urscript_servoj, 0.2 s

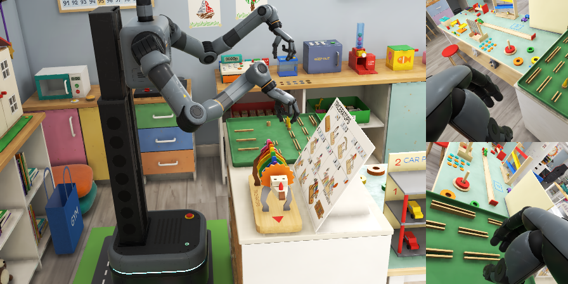R joints 27 31 -40 106 3 -92 73, 597 -165 111, 6 -2 -100, 89 -45 6, 31, tips 17 23 124, 26 71 125, 6 71 124, -13 40 67. L joints 39 37 0 91 60 -97 7, 633 274 255, -22 -24 -95, -92 36 12, 42, tips 17 -17 124, 26 -76 125, 6 -76 124, -13 -40 66. Torso joints 635. Base. Camera 344 -1961 814, -2 92 -40, 100 0 -6
servoj([0.4658, 0.5396, -0.6912, 1.8477, 0.0443, -1.6079, 1.2710]) # right
rq_move(173) # right
set_thumb([0.017, 0.023, 0.124]) # right
set_index([0.026, 0.071, 0.125]) # right
set_middle([0.006, 0.071, 0.124]) # right
set_ring([-0.013, 0.040, 0.067]) # right
servoj([0.6801, 0.6422, -0.0032, 1.5874, 1.0404, -1.6976, 0.1210]) # left
rq_move(143) # left
set_thumb([0.017, -0.017, 0.124]) # left
set_index([0.026, -0.076, 0.125]) # left
set_middle([0.006, -0.076, 0.124]) # left
set_ring([-0.013, -0.040, 0.066]) # left
set_torso([0.635])
set_base([0.000, 0.000, 0.0000])

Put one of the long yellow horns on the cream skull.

servoj([0.5422, 0.4318, -0.7809, 1.7261, -0.0023, -1.6155, 1.3465]) # right
set_thumb([0.017, 0.024, 0.124]) # right
set_index([0.026, 0.070, 0.125]) # right
set_middle([0.006, 0.070, 0.124]) # right
set_ring([-0.013, 0.040, 0.066]) # right
servoj([0.6789, 0.6416, -0.0032, 1.5864, 1.0405, -1.6961, 0.1199]) # left
set_index([0.027, -0.076, 0.125]) # left
set_middle([0.006, -0.077, 0.124]) # left
set_base([0.000, 0.000, 0.0003])
